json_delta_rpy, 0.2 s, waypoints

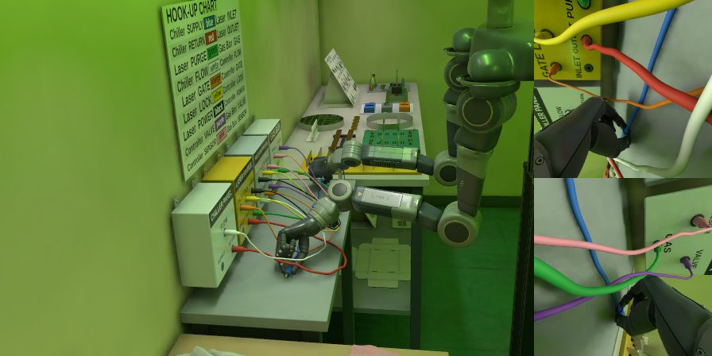R 536 -386 12, 4 -71 -70, 100 -1 6, 2, tips 13 34 124, 16 58 125, 7 44 70, -10 40 62, -21 39 56. L 541 239 12, 7 71 -70, -100 4 -6, 2, tips 13 -34 124, 16 -58 125, 7 -44 70, -10 -40 63, -21 -40 56. Base. Camera 266 1499 730, 23 -91 -34, -97 -21 -8

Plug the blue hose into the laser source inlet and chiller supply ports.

{"right": {"position": {"x": -10.4, "y": 0.4, "z": 18.5}, "rotation": {"roll": 0.3, "pitch": 0.1, "yaw": 0.4}, "grip": 0.00, "thumb": {"thumb_x": 4.5, "thumb_y": 19.0, "thumb_z": -7.0}, "index": {"index_x": 3.0, "index_y": -17.5, "index_z": -7.0}, "middle": {"middle_x": 0.1, "middle_y": 0.2, "middle_z": -6.6}, "ring": {"ring_x": 0.1, "ring_y": 0.9, "ring_z": -4.4}, "little": {"little_x": -0.3, "little_y": 1.2, "little_z": -3.9}}, "left": {"position": {"x": 1.0, "y": -15.3, "z": 23.3}, "rotation": {"roll": 0.0, "pitch": 0.1, "yaw": 0.0}, "grip": 0.00, "thumb": {"thumb_x": 4.0, "thumb_y": -19.6, "thumb_z": -6.5}, "index": {"index_x": 3.5, "index_y": 19.0, "index_z": -7.0}, "middle": {"middle_x": 0.1, "middle_y": -0.2, "middle_z": -6.2}, "ring": {"ring_x": 0.1, "ring_y": -1.0, "ring_z": -5.7}, "little": {"little_x": -0.4, "little_y": -1.1, "little_z": -4.2}}, "base": {"forward": 0.5, "left": 0.0, "turn_left": 0.1}}
